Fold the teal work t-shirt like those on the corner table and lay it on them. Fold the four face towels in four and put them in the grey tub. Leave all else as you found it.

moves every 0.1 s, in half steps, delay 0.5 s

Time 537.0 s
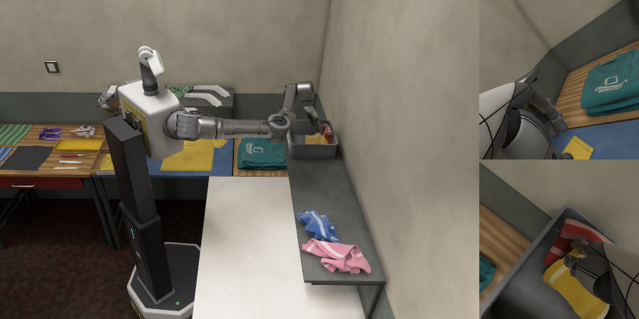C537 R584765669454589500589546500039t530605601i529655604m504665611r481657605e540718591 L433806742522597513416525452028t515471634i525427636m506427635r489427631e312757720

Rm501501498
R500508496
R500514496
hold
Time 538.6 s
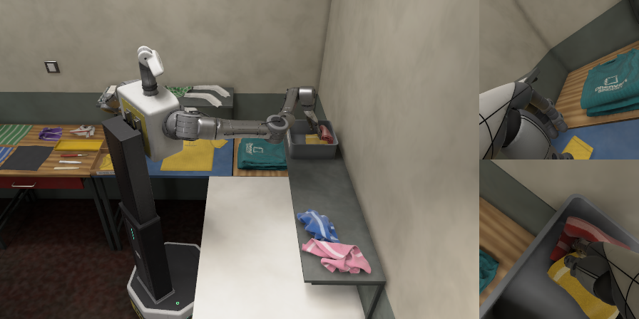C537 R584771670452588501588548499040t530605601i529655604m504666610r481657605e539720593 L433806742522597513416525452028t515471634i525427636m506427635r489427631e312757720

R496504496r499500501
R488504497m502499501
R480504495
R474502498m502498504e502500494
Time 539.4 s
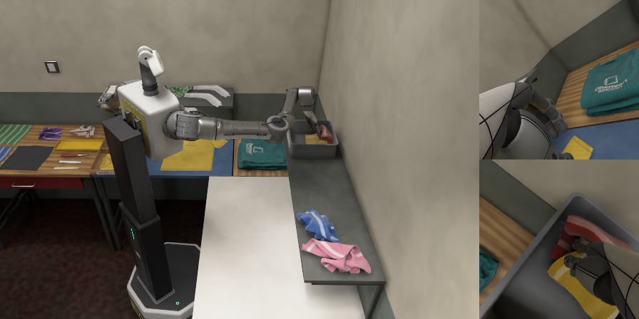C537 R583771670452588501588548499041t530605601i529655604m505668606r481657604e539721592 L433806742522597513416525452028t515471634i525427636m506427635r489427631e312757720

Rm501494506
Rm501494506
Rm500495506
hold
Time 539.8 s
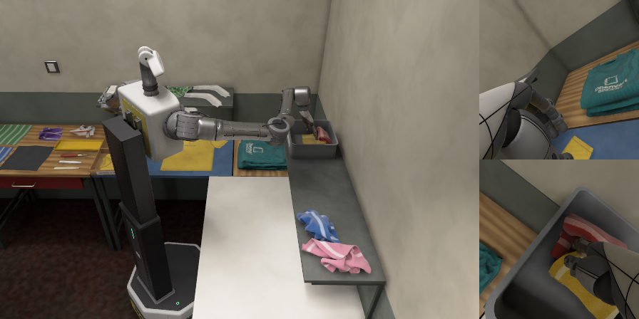C537 R578771670452588501588548499041t530605601i529655604m505668608r481656605e539721589 L433806742522597513416525452028t515471634i525427636m506427635r489427631e312757721

hold
R490504497500498506500
R486504495500496506500
R483504493m500495506
R483504493500498506500
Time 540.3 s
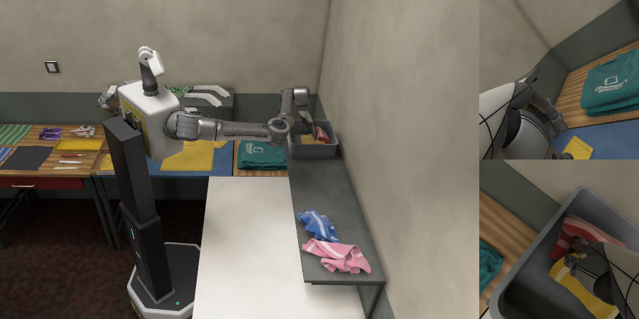C537 R577771670452588500588548499040t530605601i529655604m506666609r481656606e539722588 L433806742522597513416525452028t515471634i525427636m506427635r489427631e312757721

R483504493500496506500m500494506
R485504493r500500501
R485504493500496506500m500494506r501500500
R485504493500496506500
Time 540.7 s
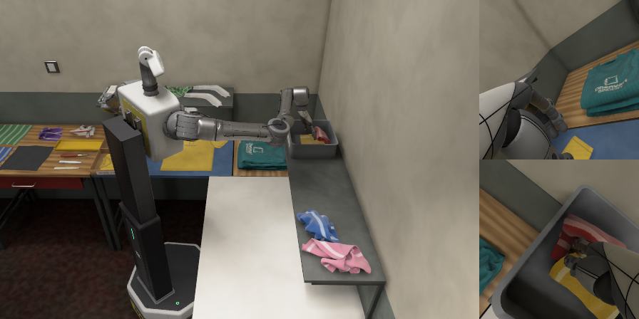C537 R576771670452588500588548500040t530605601i529655604m505666609r480656606e540722588 L433806742522597513416525452028t515471634i525427636m506427635r489427631e312757720

R483504491500496506500r500501498
R483504491500496506500r500502497
R485504491500494506500r499503496
R485502493r499503495
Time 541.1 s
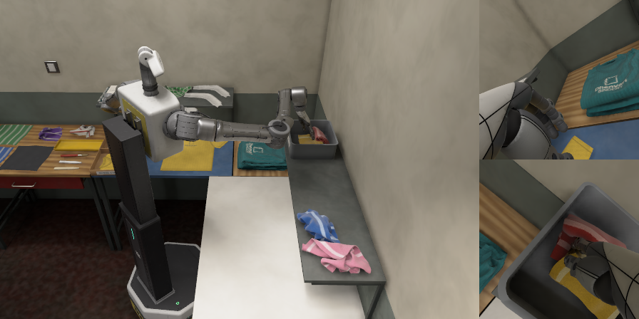C537 R573771669452588499588548502040t530605601i529655604m505666610r480657605e540722586 L433806742522597513416525452028t515471634i525427636m506427635r489427631e312757720

R483502493498496506500r500503494
R483504493498496506500r500503494
R485504493500494506500r500503493
R485502491r500504493
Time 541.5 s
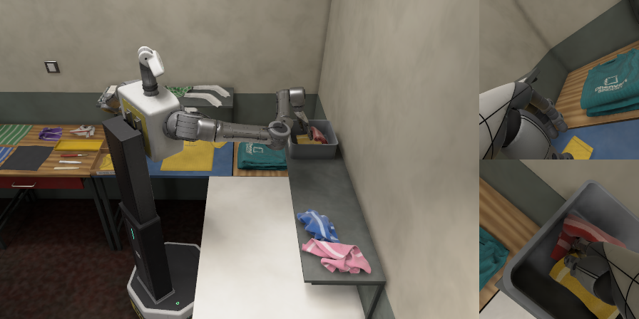C537 R571771668452588498588548505039t530605601i529655604m505666610r481655608e540723584 L433806742522597513416525452028t515471634i525427636m506427635r489427631e312757721

R485502491500496506500r500503493
R485504493498496506500r500501497
R490504495r499502497
R494504496500498506500r499501499
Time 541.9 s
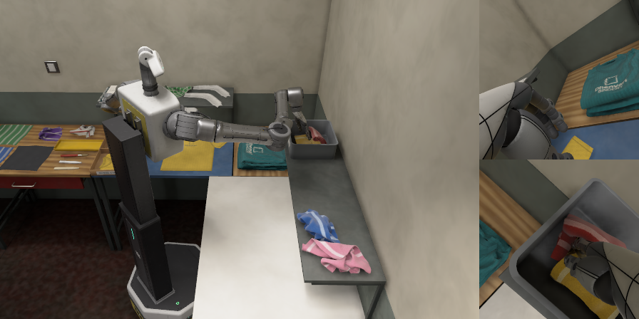C537 R568771667452588495587548508039t530605601i529655604m505666610r481656606e540723582 L433806742522597513416525452028t515471634i525427636m506427635r489427631e312757721

Rr500498503
Rr500497505
Rr500497505
Rr500497506
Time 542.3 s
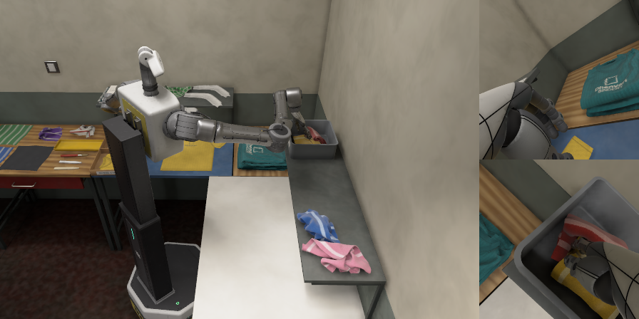C537 R566771666452588494587548511039t530605601i529655604m504666610r481660599e540724581 L433806742522597513416525452028t515471634i525427636m506427635r489427631e312757721

Rm502495506r500496506
hold
hold
hold
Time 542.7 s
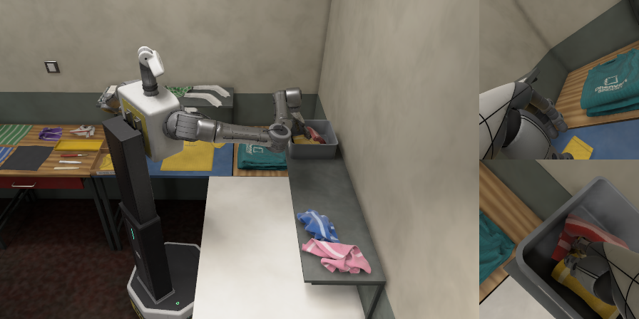C537 R566771666452588494587548512039t530605601i529655604m504666610r481659600e540724580 L433806742522597513416525452028t515471634i525427636m506427635r489427631e312757721

hold
R498498498500502502500
R502494498500504500500r500499501
R510498499500506498500
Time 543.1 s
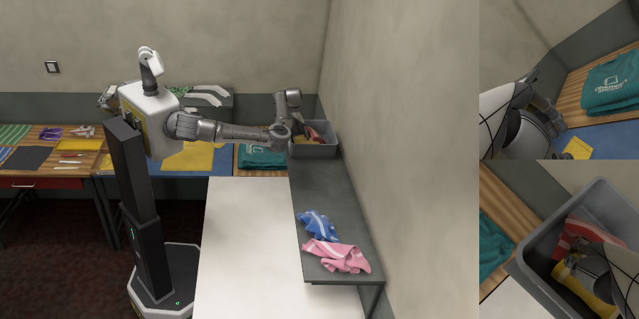C537 R566771666452588494587548511039t530605601i529655604m504666610r481656606e540724580 L433806742522597513416525452028t515471634i525427636m506427635r489427631e312757721

R514504499502506498500m501497503
R516508499502504496500m500499500r499501499
R518508497502504494500m500501498
R518510499502506494500m500502497r499501499
R518510499500506494500m500503497
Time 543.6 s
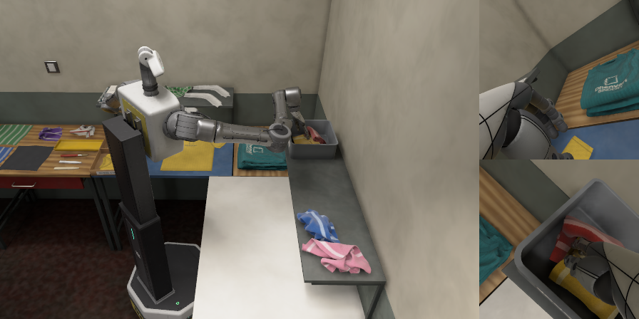C537 R566770666454589495588546510038t530605601i529655604m506663613r481655607e540723580 L433806742522597513416525452028t515471634i525427636m506427635r489427631e312757721

R518508499499506492500m499503497r500501499
R518504499501506492500m499503497
R518500501502508494500
R518496501500508496500m499502498
